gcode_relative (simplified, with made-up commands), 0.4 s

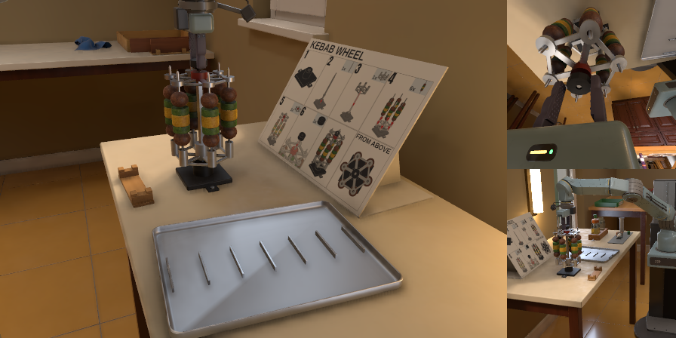R 467 -466 254, 2 -1 -100, -100 5 -2, 41. Base. Camera -280 -243 390, 83 -37 -42, -41 -91 1

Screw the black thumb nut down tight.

G91 G1 X6.7 Y-14.8 Z-0.4 A-0.5 B0.6 C48.5 S40.5
